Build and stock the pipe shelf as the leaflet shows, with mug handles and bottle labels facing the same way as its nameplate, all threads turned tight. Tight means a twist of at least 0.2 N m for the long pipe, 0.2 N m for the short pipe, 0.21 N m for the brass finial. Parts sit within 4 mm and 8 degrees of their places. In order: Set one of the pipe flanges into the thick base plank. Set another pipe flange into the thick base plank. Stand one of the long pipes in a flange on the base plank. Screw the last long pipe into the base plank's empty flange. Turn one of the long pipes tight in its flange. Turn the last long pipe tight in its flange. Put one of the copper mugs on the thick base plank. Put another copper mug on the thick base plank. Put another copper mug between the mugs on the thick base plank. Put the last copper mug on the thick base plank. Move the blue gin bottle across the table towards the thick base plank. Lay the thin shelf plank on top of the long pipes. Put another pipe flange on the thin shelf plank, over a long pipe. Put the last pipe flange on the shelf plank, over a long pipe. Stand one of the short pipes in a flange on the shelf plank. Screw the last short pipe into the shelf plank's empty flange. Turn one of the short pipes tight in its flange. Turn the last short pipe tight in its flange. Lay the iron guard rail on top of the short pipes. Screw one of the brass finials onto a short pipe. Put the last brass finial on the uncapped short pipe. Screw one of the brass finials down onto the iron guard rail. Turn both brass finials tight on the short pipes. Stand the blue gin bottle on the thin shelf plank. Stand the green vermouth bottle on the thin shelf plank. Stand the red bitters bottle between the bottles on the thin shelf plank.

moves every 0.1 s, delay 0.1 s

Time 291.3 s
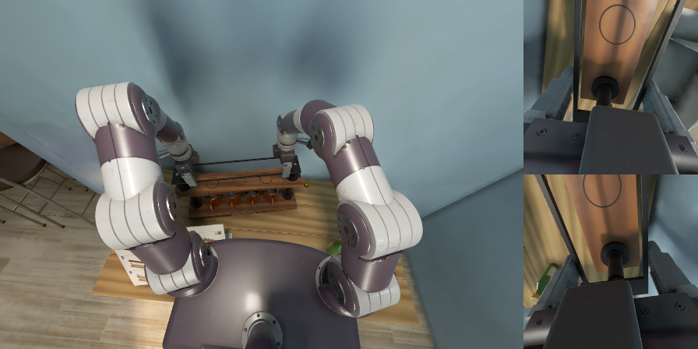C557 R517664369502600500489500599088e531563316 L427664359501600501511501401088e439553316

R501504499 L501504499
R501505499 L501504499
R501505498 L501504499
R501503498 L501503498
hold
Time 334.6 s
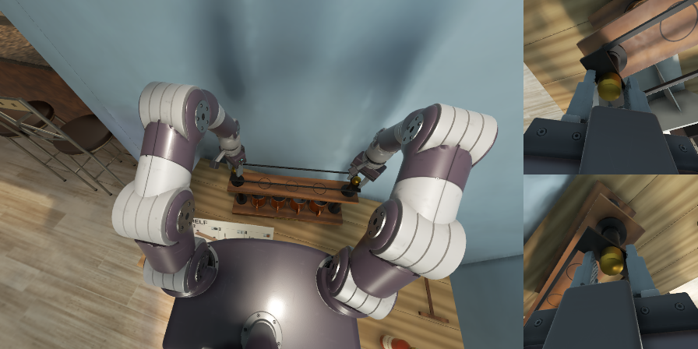C557 R587663351500600501573500431039e567556307 L469663363500600500576500435040e461554318

R500500500500445499500 L500500499500449500500
R500500500500445499500 L500499499500450500500
R500499500500454500500 L500499499500458500500
R500498499500474500500 L499499499500476500500
R500499498500491500500
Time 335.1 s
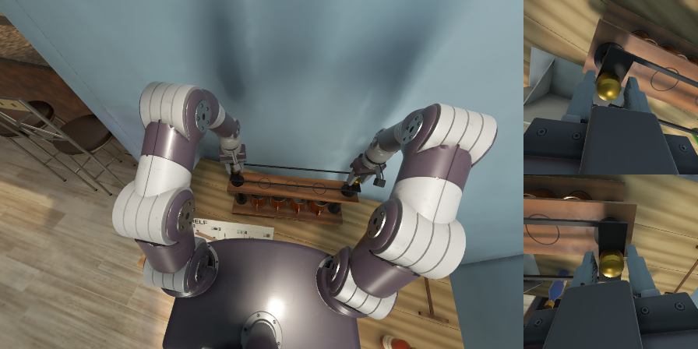C557 R587664351500600501598500519042e567556306 L469663363500600499599501517040e460554318

hold
R500499499500499500490 L500499499500501500477
R500499499500499500490
R500499499500498499490
hold
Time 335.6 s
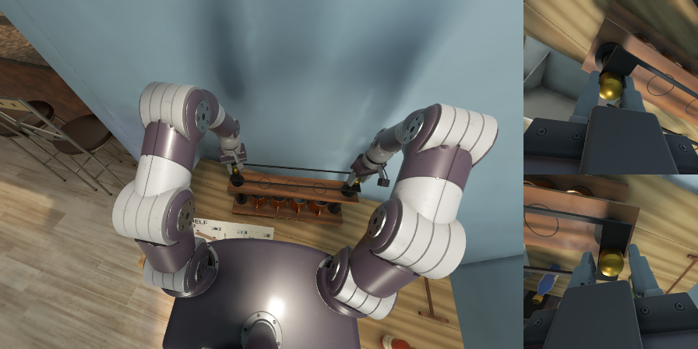C557 R588664351500600501597500524044e567556307 L469663363500600499597501523029e461554318

R500499499500505500500 L500500499500507500500
R501500499500528499482 L500500499500525500500
R500500499500547500500 L500500499500541500500
R499500499500555500500 L500500499500548500500
R499500499500556500500 L500500499500548500500
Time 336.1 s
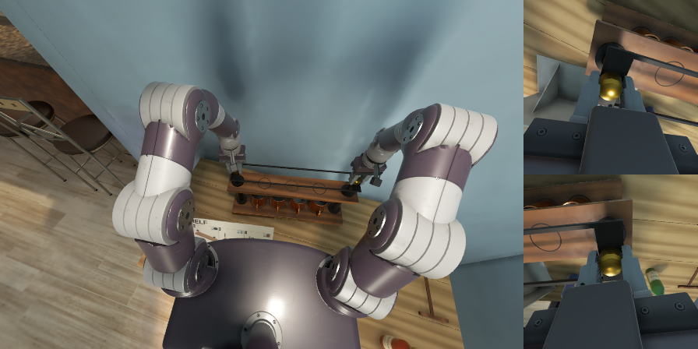C557 R588663351500600500599500488029e567556307 L469663363499600499600500491029e460554318

R499500499501557500500 L501500499500549500500
R499500499500556500500 L501500499500549500500
R499500499500557500500 L501500499500549499500
R500500499500557500500 L501500499500548499500
R500500499500557500500 L501500499500548500500
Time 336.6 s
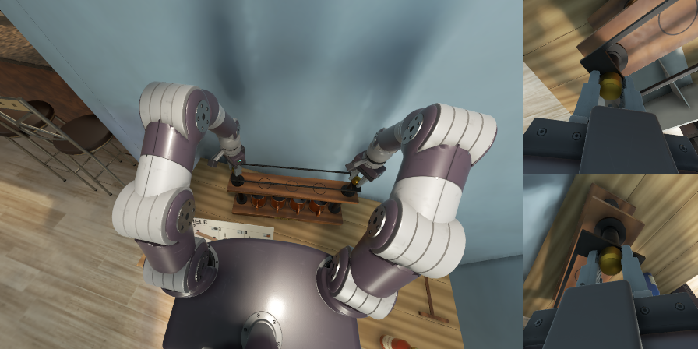C557 R588663351500600500542500409029e567556307 L469663363500600500556500417029e461554318

R500500499500550500500 L501500499500544500500
R500500499500536500500 L501500499500532500500
R500500499500522500500 L501500499500520500500
R500500499500516500500 L501500499500515500500
R500500499500515500500 L501500499500515500500
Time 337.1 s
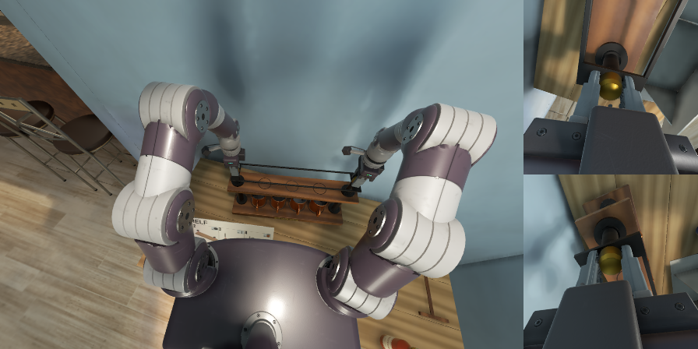C557 R588663351500600500468500405029e567556307 L469663363500600500494500400029e461554318

R500500498500515500500 L501500499500516500500
R500500498500513500500 L501500499500514500500
hold
hold
L500499499500500500500
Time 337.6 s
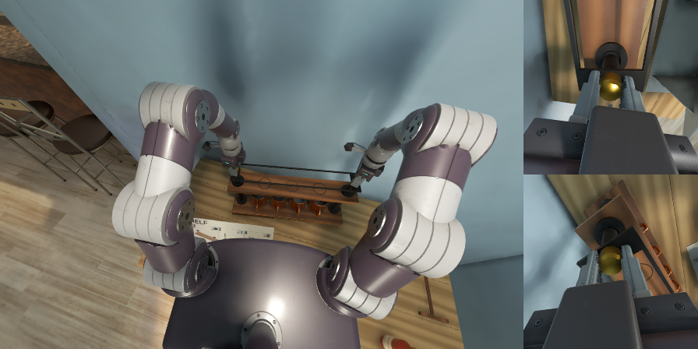C557 R587663351500600500448500414029e567556307 L469663363500600500473500404029e461554318

hold
hold
hold
R500500498500501500512 L500499499500500500512
hold
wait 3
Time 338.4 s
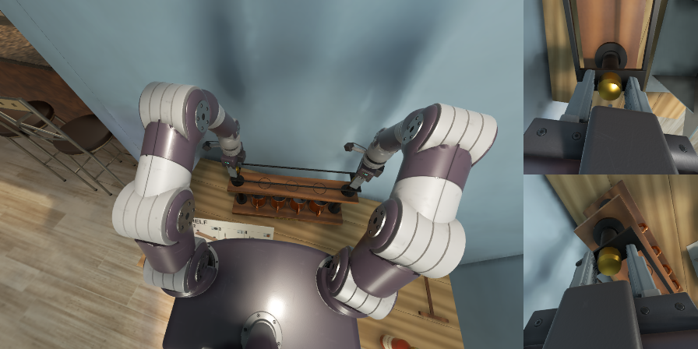C557 R587663351500600500448500415040e567556307 L469663363500600500472500404041e461554318

R501498500 L500497499
R501493500 L500493499500501499500
R500484499 L500484499
R499475499 L500475498
R499469498 L499469498501500500500
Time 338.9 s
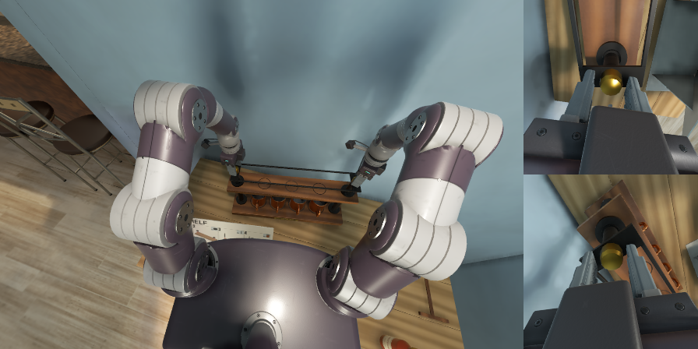C557 R587659350500600500448500415041e566555305 L469659363501600500472500404041e460552316

R499468498500500500511 L499469498
R499473499 L499474499
R499482500 L500482500
R500490500 L500490500
hold
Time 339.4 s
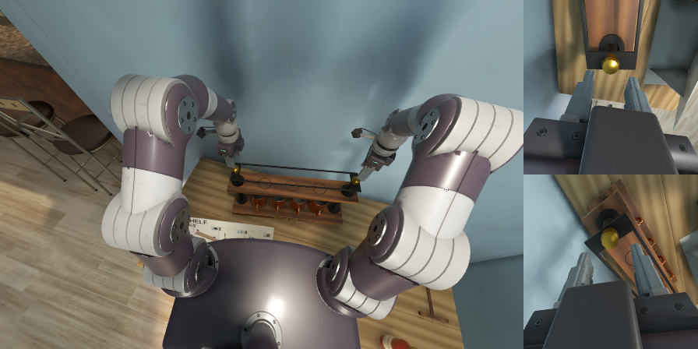C557 R587647351500600500448500415052e564549300 L469646363501600501472501404041e459546310

hold
hold
hold
hold
B497499499
B489498496
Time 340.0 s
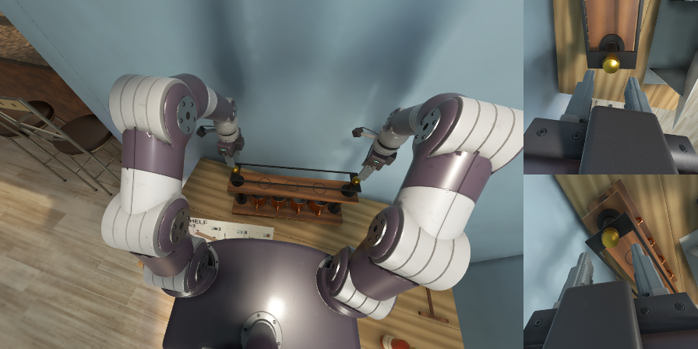C557 R587646351500600500448500415052e564548300 L469646363501600500472500404041e459546309

B478496492
B467493488
B456491484
B447489481
B441488478
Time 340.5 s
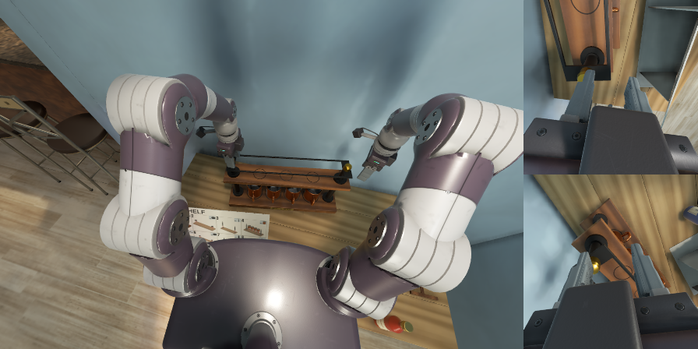C557 R587646349500600500448499415052e563548301 L469646362501600500472500404041e458545309

B437488476
B433487475
B432487475
B434487476
B438488477
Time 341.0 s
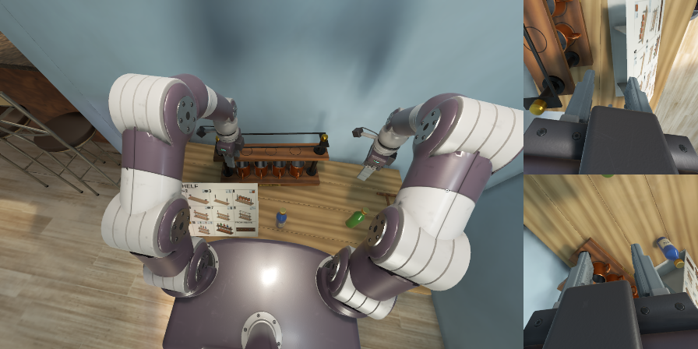C557 R587646351499600500448500415052e563548304 L469646363500600500472500404041e457546312

B441488479
B449490482
B459492485
B468494488
B480496492
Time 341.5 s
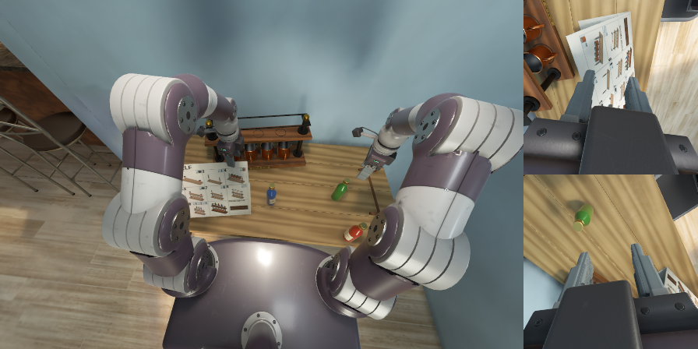C557 R587646352499600500448500415052e563549304 L469646364500600501472501404041e458546313

B490498496
hold
hold
hold
hold
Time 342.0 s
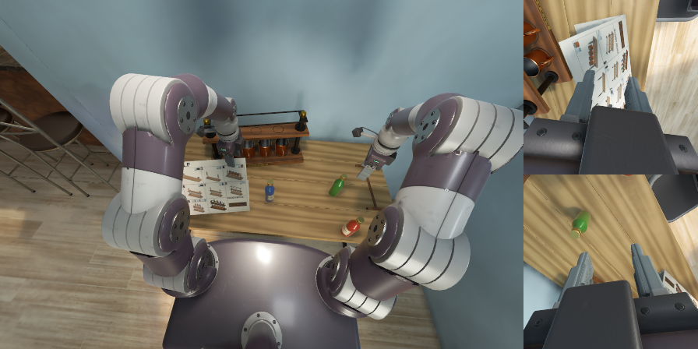C557 R587646351499600500448499415052e564549299 L469646363500600500472500404041e459546309

hold
R495500498500496500500
R490503501500492500500
R481508504501484500500
R473511505502477500500
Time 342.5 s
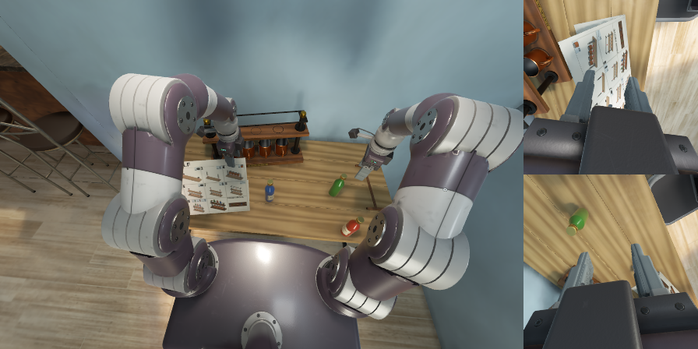C557 R585647352500600500455500411052e563549301 L469646363500600500472501404041e458546310

R465513506502470500500
R459515506502465500500
R456516507502462500500
R455517507503461501500
R456518508503462501500
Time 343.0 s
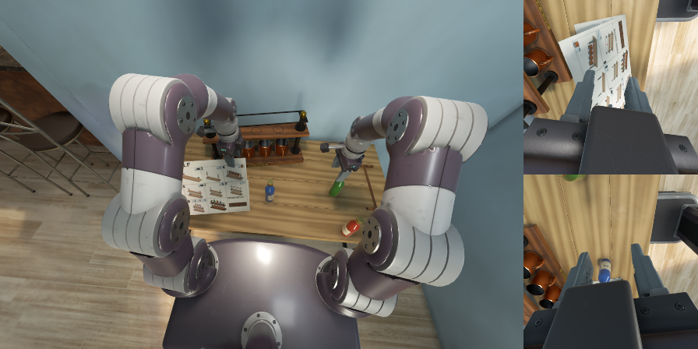C557 R565656355500600503513503401052e556550304 L469646363500600500472501404041e459546309

R457518508503462500500
R456518508503461499500
R456517507503461499500
R456517507503462499500
R457517508503462499500
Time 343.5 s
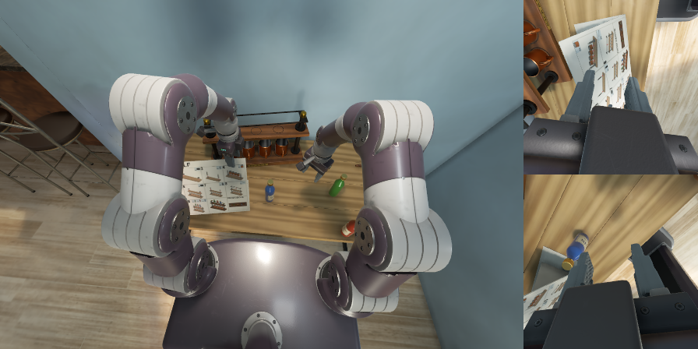C557 R543665359498600506574505433052e546555309 L469646363500600500472500404041e459546309

R456518508503462499500
R456518508503462498500
R456517507503461498500
R457517507503462498500
R463515507503467498500
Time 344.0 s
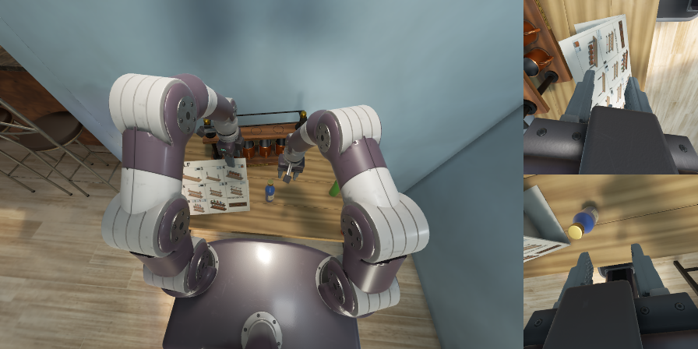C557 R520675364497600509600503497052e533563315 L469646363500600500472500404041e459546309

R469512506503473499500
R478508504502480500500
R486505502502488500500
R494501501501494500500
hold
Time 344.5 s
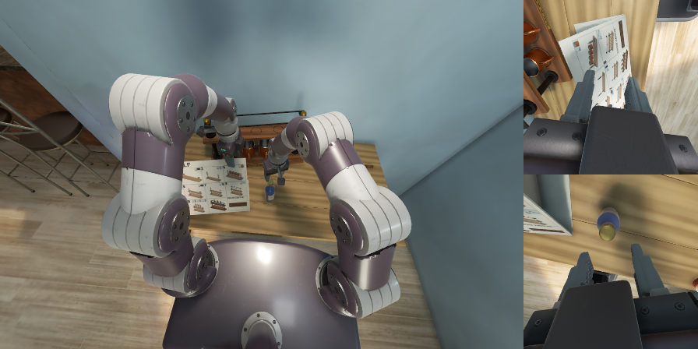C557 R507680366496599511594500534052e525569318 L469646363501600500472501404041e459546309

R500499499
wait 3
R501499499
R502499499
hold
hold
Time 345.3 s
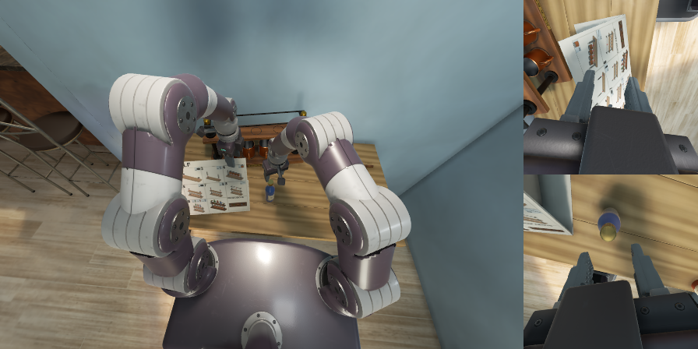C557 R507680366496599511594500535052e525569318 L469646363501600500472500404041e459546309

hold
R499503500
R498509501
R497517503501500500500
R497525504
R497529504
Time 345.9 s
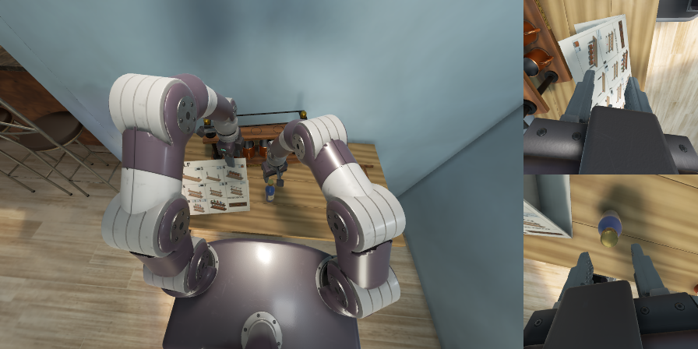C557 R506686367496599511594500535052e524573320 L469646363501600500472501404041e459546309

R498530504
R499524502
R500517501
R500512500
R500509499
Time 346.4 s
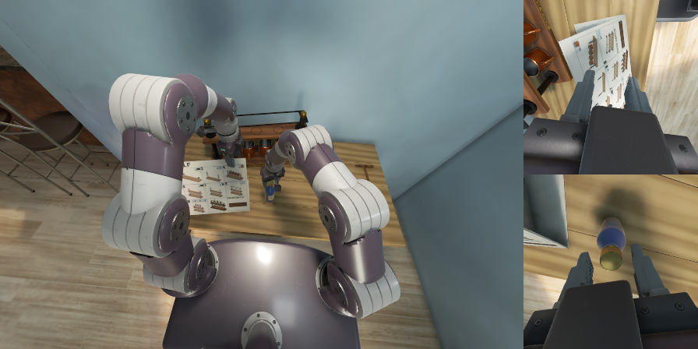C557 R505699369496599511594500535052e522584325 L469646363501600500472501404041e459546309

R500504500
hold
hold
R501499499500500500463
hold
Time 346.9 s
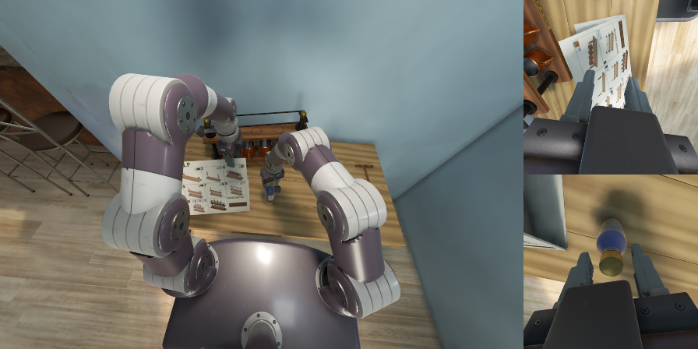C557 R505700370496599511594500535050e522586326 L469646363501600500472500404041e459546309

hold
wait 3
R501494498 L504501499500501500500
R501487497 L509504499500503500500
R502475496 L516507499500505500500
R505465493 L524510499500507500500
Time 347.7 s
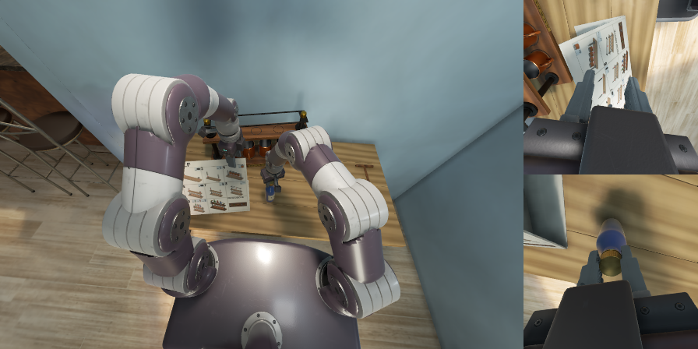C557 R506699369496599511594500535027e522584325 L471647363501600500470500405041e460546309

R514461486 L532515499500510500500
R523463479 L538518499501512500503
R531465473 L542520499501513500500
R536466469 L544521499500513500503
R537467468 L544521499500513499500
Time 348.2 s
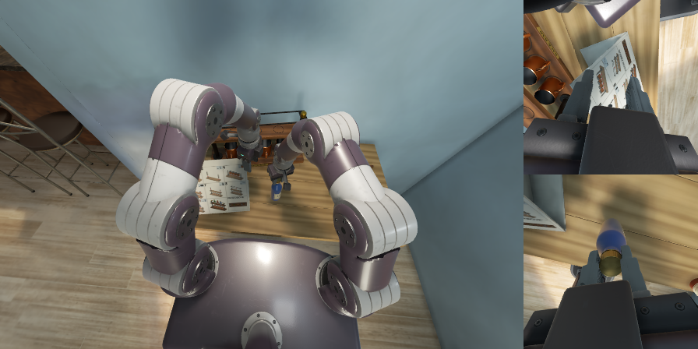C557 R514681361496599512594500535027e529567316 L487655363500600500453500412044e469552315

R537467468 L543521499501514499500
R537467468 L542521500501514499500
R537466468 L542522500500514499507
R536467468 L542521500500513499500
R536467468 L543521500501513499500
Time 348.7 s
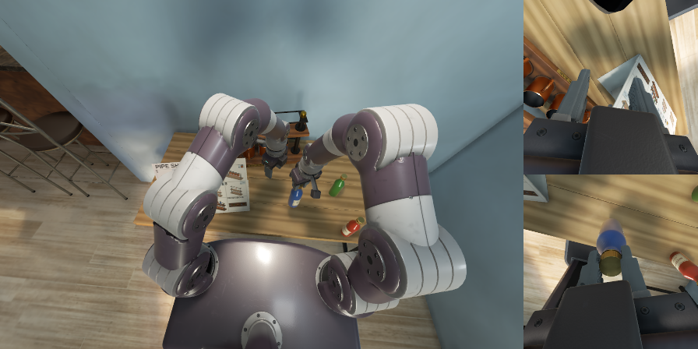C557 R533664345496599512594500535027e541550299 L510667364499600499433499426052e483563320

R536467468 L541520500501513499500
R535467469 L539520500500513499500
R531471472 L534517499500511499500
R526475476 L527514499501509499500
R518482483 L518509500501506499500
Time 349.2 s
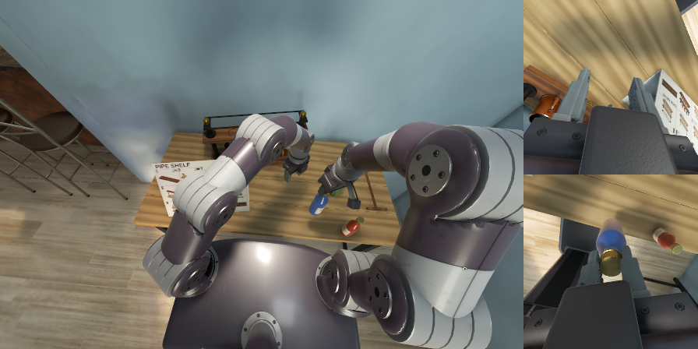C557 R552648330495599512594500535027e547540277 L530678364499600499418499443053e495577323

R511488489 L511505500501504499500
R505493494 L505502500
hold
hold
hold
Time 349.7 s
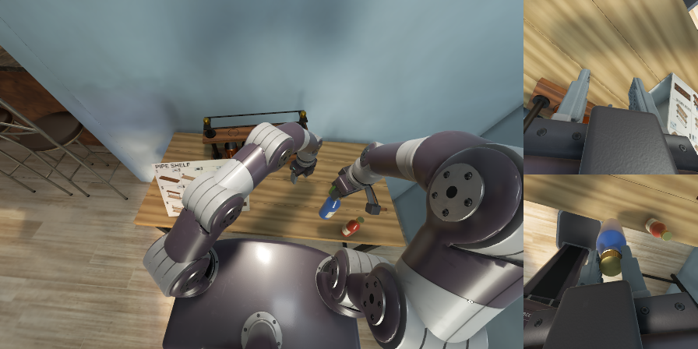C557 R558643325496599511594500535027e547538270 L536681364500600500415500448053e499581323

hold
hold
R497498499
hold
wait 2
B502497498
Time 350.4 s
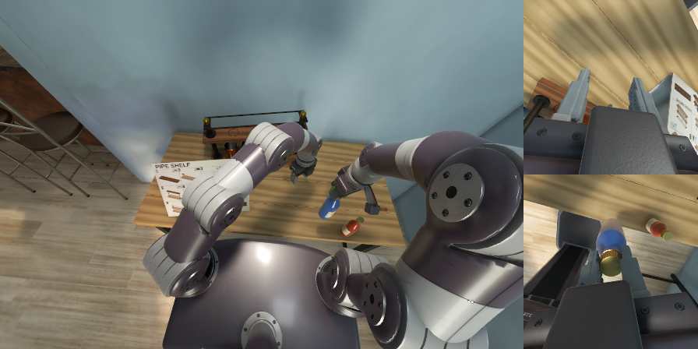C557 R557643325496599511594500535027e547538270 L536681364500600500415500448053e499581323

B509489491
B519478482
B528468474
B534460468
B538455464
